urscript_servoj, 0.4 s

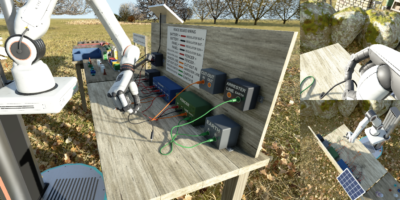R joints -8 26 125 147 -68 23, 500 -125 118, 33 -27 -90, -62 -78 0, 0, tips 25 57 154, 34 70 157, 9 64 89, -14 62 79, -32 60 72. Torso joints 591. Base. Camera 520 -806 495, 6 91 -42, 100 -7 0
servoj([-0.1406, 0.4479, 2.1769, 2.5730, -1.1926, 0.4030])
rq_move(255)
set_thumb([0.025, 0.057, 0.154])
set_index([0.034, 0.070, 0.157])
set_middle([0.009, 0.064, 0.089])
set_ring([-0.014, 0.062, 0.079])
set_little([-0.032, 0.060, 0.072])
set_torso([0.591])
set_base([0.000, 0.000, 0.0000])

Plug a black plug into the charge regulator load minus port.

servoj([-0.2263, 0.5477, 2.2207, 2.5402, -1.1148, 0.5361])
rq_move(254)
set_thumb([0.026, 0.071, 0.147])
set_index([0.030, 0.058, 0.149])
set_ring([-0.014, 0.062, 0.078])
set_little([-0.031, 0.060, 0.072])
set_base([0.000, 0.000, -0.0006])
